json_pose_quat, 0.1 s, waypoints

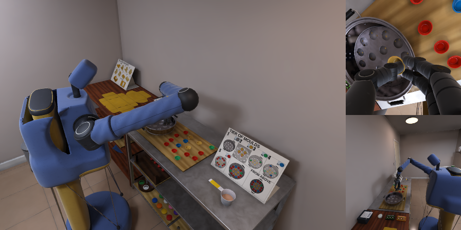R 665 53 146, 7 22 -97, -32 -92 -23, 0, tips 0 -10 176, 15 8 177, -15 8 177. Base. Camera 60 -1252 1093, 39 76 -52, 90 -44 2
{"arm": {"position": [0.665, 0.053, 0.146], "rotation": [0.117, -0.979, 0.166, -0.017], "gripper": 0.000, "thumb": [0.000, -0.010, 0.176], "index": [0.015, 0.008, 0.177], "middle": [-0.015, 0.008, 0.177]}, "base": [0.000, 0.000, 0.000]}

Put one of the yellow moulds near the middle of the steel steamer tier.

{"arm": {"position": [0.668, 0.083, 0.145], "rotation": [0.128, -0.978, 0.163, -0.019], "thumb": [0.000, -0.005, 0.174], "index": [0.015, 0.004, 0.176], "middle": [-0.015, 0.006, 0.176]}, "base": [0.000, 0.001, 0.000]}
